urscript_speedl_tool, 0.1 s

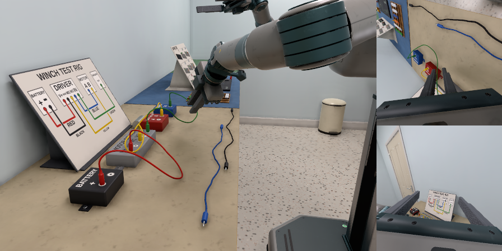R 79 -79 1255, -87 7 -50, -46 25 85, 128. L 14 265 982, -34 70 62, 24 71 -67, 21. Camera 1187, 0 32 95, 100 0 0

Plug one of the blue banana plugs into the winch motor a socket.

speedl(in_tool([0.000, 0.000, 0.000, 0.00, 0.00, 0.00]), a=5) # right
rq_move(0) # right
speedl(in_tool([0.155, 0.067, 0.070, -0.59, 0.32, -1.72]), a=5) # left
rq_move(213) # left
